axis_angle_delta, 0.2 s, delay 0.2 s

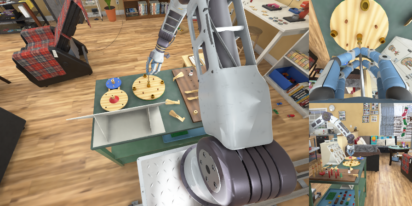R 846 58 156, -10 39 -91, -97 -26 0, 0, tips 18 -7 146, 18 6 146, -18 11 147, -18 -9 147. Base. Camera 230 174 704, 55 -13 -82, -22 -98 0

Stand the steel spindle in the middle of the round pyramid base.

position: 0.0 0.0 -0.3; rotation: -1.00 0.04 0.07 0.1; thumb: 0.0 0.1 -0.1; index: 0.0 -0.3 -0.1; middle: 0.0 -0.7 -0.2; ring: 0.0 0.6 -0.3
base: 0.0 0.0 0.0
